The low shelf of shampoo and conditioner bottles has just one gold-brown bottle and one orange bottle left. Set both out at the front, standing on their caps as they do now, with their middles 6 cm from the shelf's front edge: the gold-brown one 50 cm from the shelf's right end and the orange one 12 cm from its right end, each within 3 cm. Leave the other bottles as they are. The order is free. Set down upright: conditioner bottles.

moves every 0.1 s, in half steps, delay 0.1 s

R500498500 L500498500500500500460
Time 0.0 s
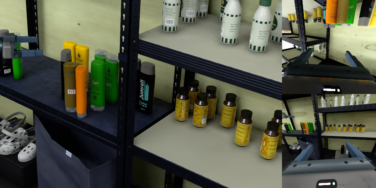C527 R470686438539507592592495461110e375631395 L417659645593507536464496593110e297596625

L500500506496496500460
L502500514488490497460
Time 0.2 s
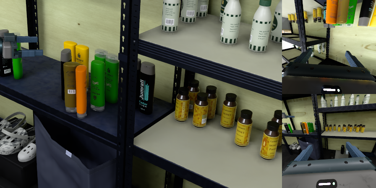C527 R470686438539507592592495461110e375631395 L417659645593507536464496593110e297596625

L505504528476482495500
L508508540466472491470
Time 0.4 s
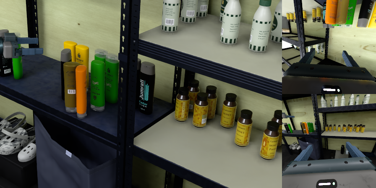C527 R470686438539507592592495461110e375631395 L417659646592508539461500592078e298596625

L509512553454462489500
L509518563444454487500
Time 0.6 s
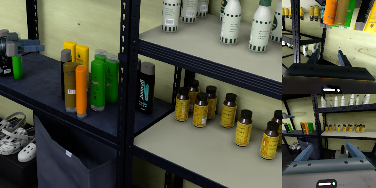C527 R470686438539507592592495461110e375631395 L418660650589510545454510588059e298597625

L508522566437450485500
L507526567435448484500
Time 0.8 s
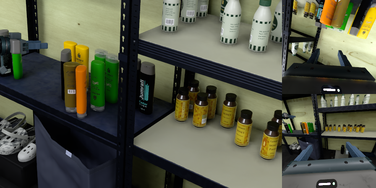C527 R470686438539507592592495461110e375631395 L418662655583514554444526579059e300599625

L507528562432446483500
L504530557431444481500
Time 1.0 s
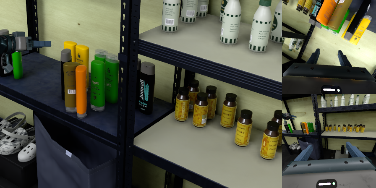C527 R470686438539507592592495461110e375631395 L419664660575521563435542564059e303601626

L504530550431444481500
L503532544433444481500
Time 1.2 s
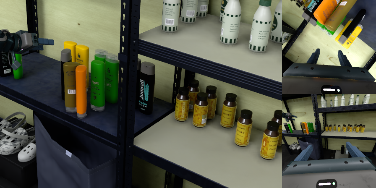C527 R470686438539507592592495461110e375631395 L420667665566530569430556543059e306602628

L503532538434446482500
L505532533434446482500
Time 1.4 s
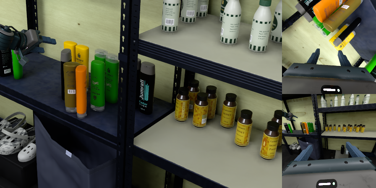C527 R470686438539507592592495461110e375631395 L420669669557540572428566520059e309603630

L506532526431446481500
L509530520431446481500
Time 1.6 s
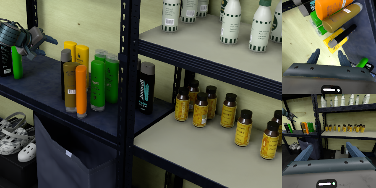C527 R470686438539507592592495461110e375631395 L421672672549551571430572497059e312603632

L510530513431446481500
L512526508431446481500
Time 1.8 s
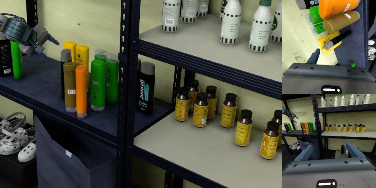C527 R470686438539507592592495461110e375631395 L421675673541562567437572472059e316602636

L515522500431446481500
L517518495432446483500
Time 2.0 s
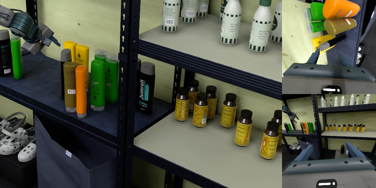C527 R470686438539507592592495461110e375631395 L423677674535572560447568450059e320600639

L522514491432448483500
L525510487430448484500
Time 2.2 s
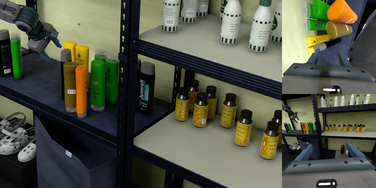C527 R470686438539507592592495461110e375631395 L424679674531581550459559430059e324599643

L529504481429450482500
L535498479429450482500
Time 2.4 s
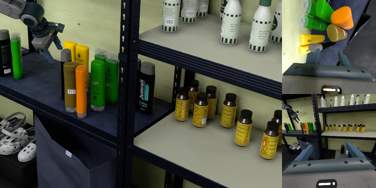C527 R470686438539507592592495461110e375631395 L426680673528588538473545415059e327597645

L534494477435456484500
L531490480443462487500
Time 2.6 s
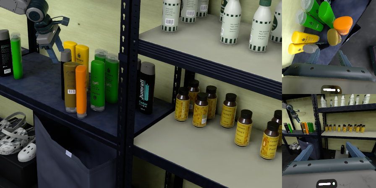C527 R471686438539507592592495461110e375631395 L429680671528593524487529405059e330595648

L525488483454472489500
L519488488466478491500
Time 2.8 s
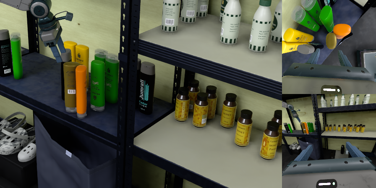C527 R471686438539507592592495461110e375631395 L432680670530595512499513401059e332593650

L513490490478486494500
hold
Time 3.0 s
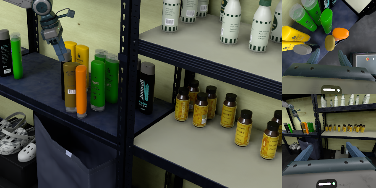C527 R471686438539507592592495461110e375631395 L434679669532595505505504400059e334593651

hold
hold
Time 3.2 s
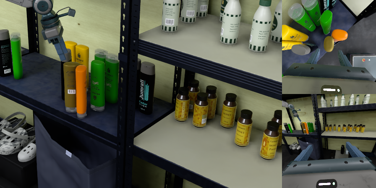C527 R470686438539507592592495461110e375631395 L434678668532595503507500400059e334592651

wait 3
L495496498
hold
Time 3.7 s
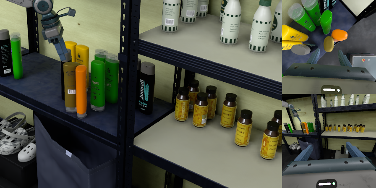C527 R471686438539507592592495461110e375631395 L434678668532595502507500400059e334593651

hold
hold
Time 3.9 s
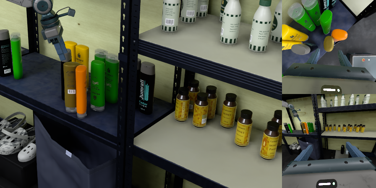C527 R471686438539507592592495461110e375631395 L434678668532595502507500400059e334592651

L499498498
L504512498
L509530501
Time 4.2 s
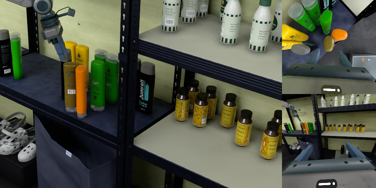C527 R471686438539507592592495461110e375631395 L434678668532595502507500400059e334592651

L516552502499498498500
L522566501
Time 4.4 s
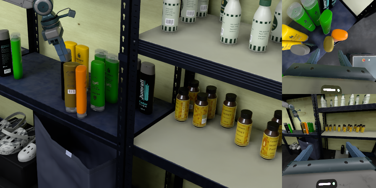C527 R470686438539507592592495461110e375631395 L435680668532595502507500400059e334595650

L524570501
L522568500
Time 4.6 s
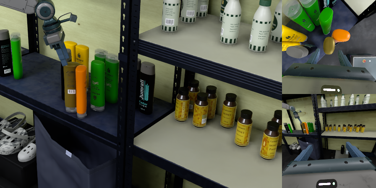C527 R470686438539507592592495461110e375631395 L436685669533594502507500400059e336602646

L517554499
L512540497500500500475
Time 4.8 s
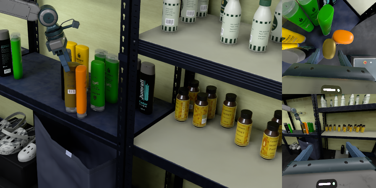C527 R471686438539507592592495461110e375631395 L438691669533594502507500400059e339608641

L506522500
L504510498
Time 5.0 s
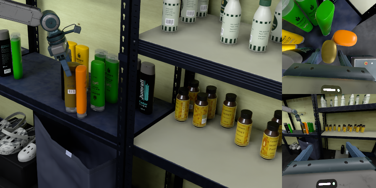C527 R471686438539507592592495461110e375631395 L440696669533594502507500400059e342612638

hold
hold
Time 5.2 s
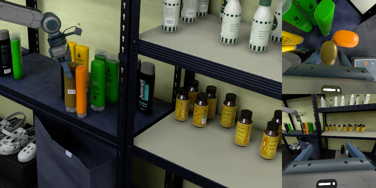C527 R470686438539507592592495461110e375631395 L440697669533594502507500400059e343614637

hold
hold
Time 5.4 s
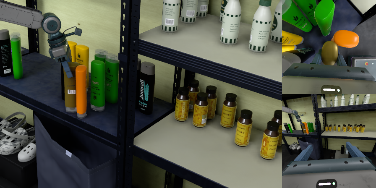C527 R470686438539507592592495461110e375631395 L440697669533594502507500400040e343614637

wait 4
L500496500
hold
hold
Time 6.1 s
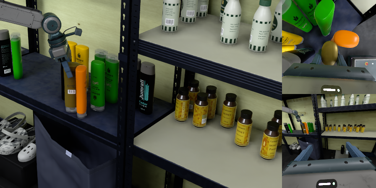C527 R470686438539507592592495461110e375631395 L440697669533594502507500400040e343614637

L500486500501498502500
L500474500
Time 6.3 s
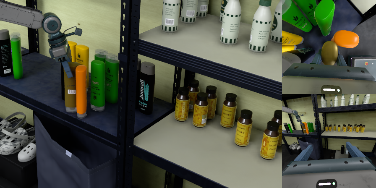C527 R470686438539507592592495461110e375631395 L440697669533595502507499400040e343614637

L502462499
L499460498
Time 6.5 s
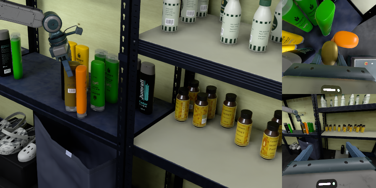C527 R471686439539507592592495461110e375631395 L441696669532595502508500400040e343613638

L498466496
hold
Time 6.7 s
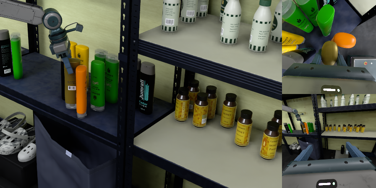C527 R471686439539507592592495461110e375631395 L441693669532595502508500400040e342612639

hold
L499494498
